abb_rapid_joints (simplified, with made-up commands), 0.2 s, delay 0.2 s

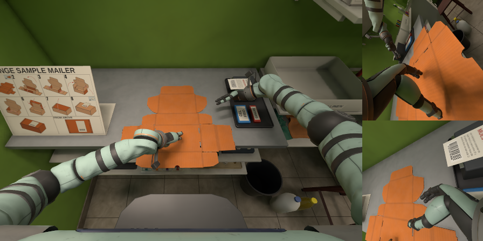R joints 53 36 -58 39 145 -71 53, 558 -175 976, -31 91 -27, 67 1 -74, 54, tips 13 6 105, 18 73 105, 3 73 105. L joints 25 31 -57 107 34 -66 20, 389 47 908, 30 16 -94, -47 88 0, 81, tips 13 11 103, 18 -89 104, 3 -90 105. Torso joints 404. Base. Head 0 54. Camera 71 0 1526, 57 0 -82, 0 -100 0
T_ROB_R: MoveAbsJ [53.0,36.3,-57.8,39.2,144.7,-71.2,52.6], v10, fine, tool0;
T_ROB_R: g_MoveTo 54.2;
T_ROB_R: Set_thumb [13.0,5.9,104.9];
T_ROB_R: Set_index [17.9,72.7,105.2];
T_ROB_R: Set_middle [3.5,72.8,105.2];
T_ROB_L: MoveAbsJ [25.2,30.6,-57.0,107.3,33.7,-66.2,20.4], v10, fine, tool0;
T_ROB_L: g_MoveTo 80.6;
T_ROB_L: Set_thumb [12.8,10.7,103.0];
T_ROB_L: Set_index [17.7,-89.1,104.2];
T_ROB_L: Set_middle [3.4,-89.5,105.3];
Set_torso [404.5];
Set_base [0.0,0.0,0.0];
Set_head [0.0,54.5];

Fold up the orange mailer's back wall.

T_ROB_R: MoveAbsJ [53.3,35.8,-57.9,38.9,144.4,-71.0,52.8], v30, fine, tool0;
T_ROB_R: g_MoveTo 54.9;
T_ROB_R: Set_thumb [13.0,5.2,104.8];
T_ROB_R: Set_index [17.9,72.9,105.1];
T_ROB_R: Set_middle [3.5,73.0,105.2];
T_ROB_L: MoveAbsJ [24.4,29.9,-57.4,105.2,31.7,-64.0,19.9], v80, fine, tool0;
T_ROB_L: Set_thumb [12.5,10.9,102.9];
T_ROB_L: Set_index [17.9,-89.0,104.6];
Set_base [-0.1,0.2,0.0];
